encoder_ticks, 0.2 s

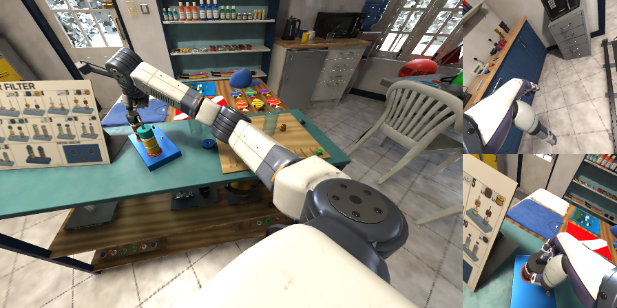R joints 80 19 -51 64 40 -86 63, 759 -142 141, 10 28 -95, 90 -44 -4, 26, tips 14 18 124, 14 73 125, 6 45 63, -10 43 56, -22 41 51. L joints 84 135 -59 105 67 -98 61, 100 731 205, 0 0 -100, 12 -99 0, 96, tips 15 12 123, 21 -106 124, 4 -106 125, -13 -107 122, -28 -104 102. Torso joints 532. Base. Head -43 44. Camera 110 -56 447, 53 -49 -69, -68 -73 0
2962,2261,1468,2779,2508,1072,2768,26,14,18,124,14,73,125,6,45,63,-10,43,56,-22,41,51,2998,3579,1372,3238,2806,930,2739,96,15,12,123,21,-106,124,4,-106,125,-13,-107,122,-28,-104,102,532,0,0,2048,1559,2549

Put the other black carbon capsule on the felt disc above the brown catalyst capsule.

2960,2261,1468,2780,2508,1072,2768,11,15,33,122,16,59,122,6,44,63,-10,43,55,-21,40,52,2998,3579,1371,3238,2806,931,2739,96,15,12,123,21,-106,124,4,-106,125,-13,-107,122,-28,-104,102,532,0,0,2048,1559,2549
